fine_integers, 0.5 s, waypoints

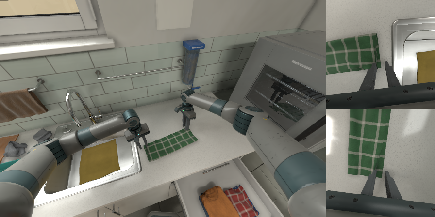R 692 -126 937, -11 -6 -99, 88 46 -13, 27. L 528 152 936, -2 -13 -99, -46 88 -10, 27. Base. Head 3 45. Camera 139 5 1668, 70 4 -71, 5 -100 0
69166,-12646,93678,-15929,-26240,1700,2730,52834,15218,93593,7293,-29960,1806,2727,0,0,0,536,7840

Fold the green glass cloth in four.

69177,-12846,97478,-17540,-25814,504,3030,52281,16190,98093,7314,-30003,1908,3027,40,17,-2,540,7841
